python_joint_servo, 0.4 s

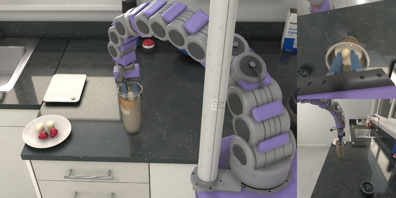R joints -33 20 -13 14 12 23 41, 428 450 177, -2 -11 -99, -17 98 -10, 27. Torso joints 273. Camera -732 170 1103, 77 14 -62, 16 -99 -3
arm.servo_j([-0.583, 0.344, -0.230, 0.246, 0.206, 0.394, 0.717])
arm.gripper.move(0.027)
torso.move(0.273)

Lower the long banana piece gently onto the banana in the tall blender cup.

arm.servo_j([-0.582, 0.347, -0.231, 0.247, 0.204, 0.390, 0.718])
arm.gripper.move(0.025)
